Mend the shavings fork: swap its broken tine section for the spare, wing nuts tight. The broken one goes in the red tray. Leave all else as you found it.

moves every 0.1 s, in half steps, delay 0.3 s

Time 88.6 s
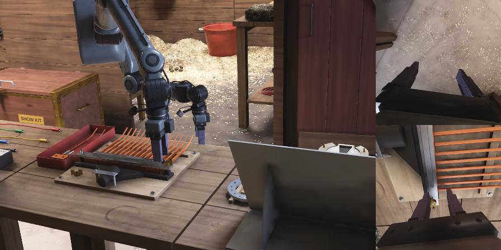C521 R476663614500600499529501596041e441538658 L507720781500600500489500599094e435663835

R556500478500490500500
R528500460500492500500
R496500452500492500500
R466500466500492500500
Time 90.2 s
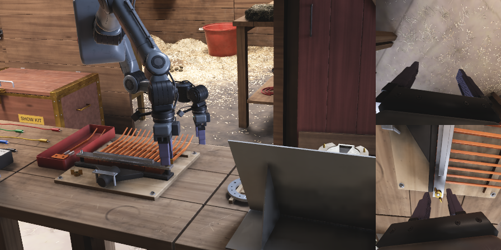C521 R480663605500600500513500599040e445543656 L507720782500600500489500599094e435663835

R494470500500500500492
R470470504
R440480508
R414490512
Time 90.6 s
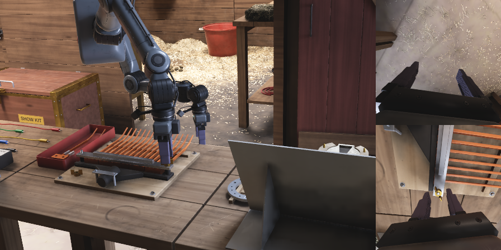C521 R479660605500600500513500599040e445541657 L507720782500600500489500599094e435663835

R400496516e462470514
R394500516
R392500516
R392500514
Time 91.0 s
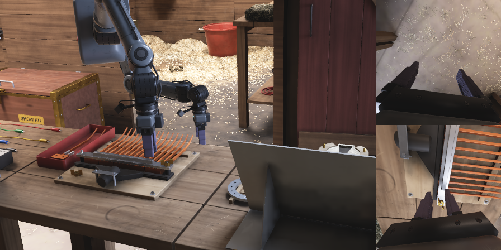C521 R462657607500600499514501599032e436533660 L507720782500600500489500599094e435663835

R394500514
R394500514e474486510
R394500516e476490508
R394500516
